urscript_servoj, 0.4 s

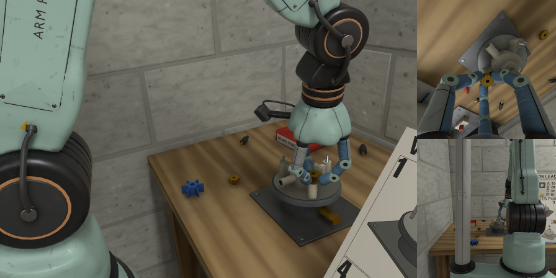R joints -4 6 122 13 41 -31, 376 69 108, 4 16 -99, 90 43 10, 19, tips 0 -16 144, 15 11 146, -18 4 145. Torso joints 264. Base. Camera 119 -375 421, 16 89 -42, 97 -21 -9
servoj([-0.0779, 0.1064, 2.1271, 0.2233, 0.7229, -0.5457])
rq_move(221)
set_thumb([0.000, -0.016, 0.144])
set_index([0.015, 0.011, 0.146])
set_middle([-0.018, 0.004, 0.145])
set_torso([0.264])
set_base([0.000, 0.000, 0.0000])

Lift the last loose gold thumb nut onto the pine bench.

servoj([-0.1762, 0.1295, 2.0750, -0.0169, 0.7882, -1.1327])
rq_move(248)
set_thumb([0.000, 0.001, 0.135])
set_index([-0.009, -0.006, 0.129])
set_middle([0.011, -0.001, 0.129])
set_base([0.000, 0.000, 0.0002])
